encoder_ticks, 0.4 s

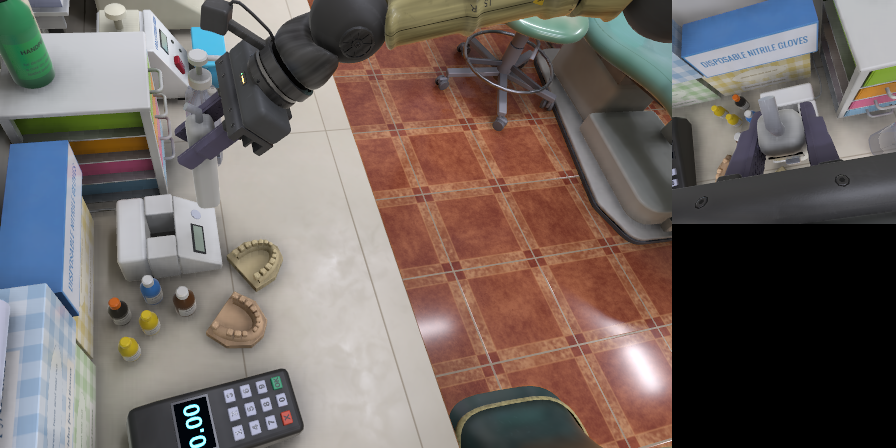R joints -30 77 67 66 117 -29 -6, 404 684 1016, -4 72 -69, 100 5 0, 31. Torso joints 760. Camera 17 660 1456, 50 -23 -83, -19 -97 15
1710,2929,2806,2793,3376,1719,1975,31,760

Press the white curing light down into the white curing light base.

1627,2978,2842,2642,3392,1668,1910,0,760
